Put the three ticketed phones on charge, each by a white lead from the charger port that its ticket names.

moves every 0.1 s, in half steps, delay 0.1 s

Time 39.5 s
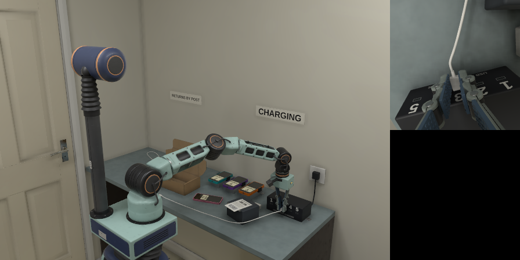C517 R607716646508599508427500568015e519628617

R499500501
hold
R500494500500498500500
R493472501500494500500e487482510
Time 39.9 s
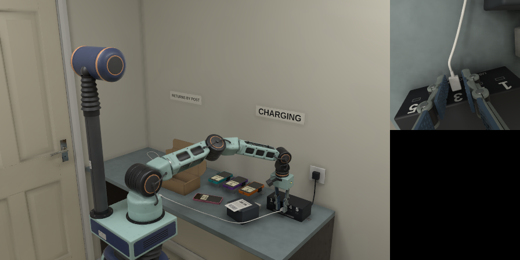C517 R606716646507599508427500568026e519629617

R480448508500492500500e475464520
R457442519500490500500
R434450526500488500500
R416456533500482500500
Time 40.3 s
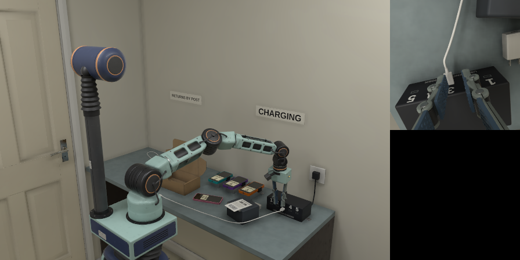C517 R602707648507599509424500564026e514621621

R403460537500478500500
R397470539500474500500e413440536
R391480542500468500500
R390490543500464500500
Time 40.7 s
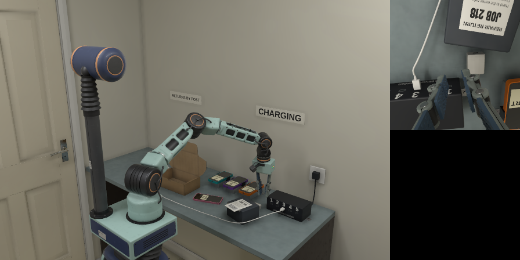C517 R579699657506599511413500549026e491603631

R387496543499464501500
R388500542499464501500e425466510
R387502543500462500500e425468508
R388502542500464500500e432470501
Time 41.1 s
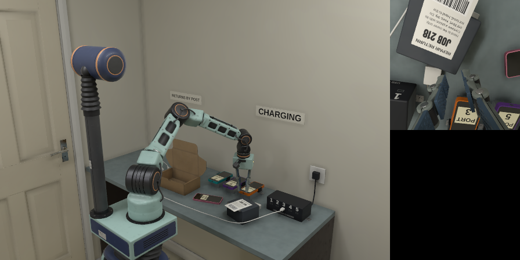C517 R554698666503599513403500523026e474594633

R384502543500464503500e435472498
R388502542500464503500e439476497
R390502543501462501500e442478494
R384502543501462501500e442480491
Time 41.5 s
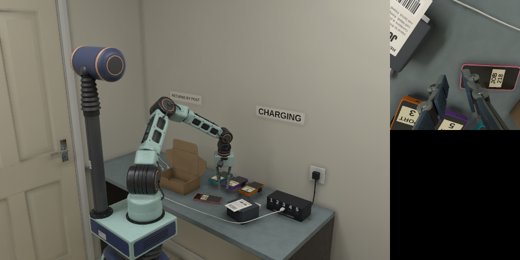C517 R530699676499599514400500495026e460588632

R388500542500464500500e445482491
R388500542500464500500e448486491
R390498541501464501500e451490491
R387500540501464501500
